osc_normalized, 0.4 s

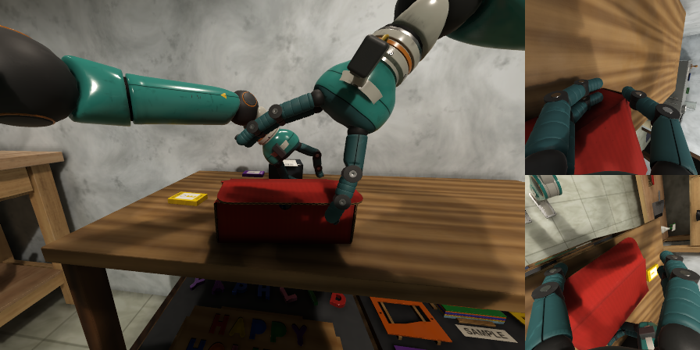R 421 -16 140, -4 62 -78, 33 74 58, 126, tips 0 -75 146, 12 74 147, -12 74 147. L 637 -91 73, 14 -70 -70, -17 -71 68, 26, tips 0 22 146, 12 -21 146, -12 -21 146. Base. Head 3 14. Camera 193 5 194, 97 6 -25, 6 -100 0

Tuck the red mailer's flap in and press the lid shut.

[0.140, 0.001, -0.010, -0.010, -0.028, -0.015, -1.00, 0.000, 0.000, 0.000, 0.000, 0.000, 0.000, 0.000, 0.000, 0.000, 0.000, 0.005, 0.003, 0.000, 0.000, 0.000, 0.58, 0.000, 0.000, 0.000, 0.000, 0.000, 0.000, 0.000, 0.000, 0.000, 0.000, 0.000, 0.000, 0.000, 0.000]
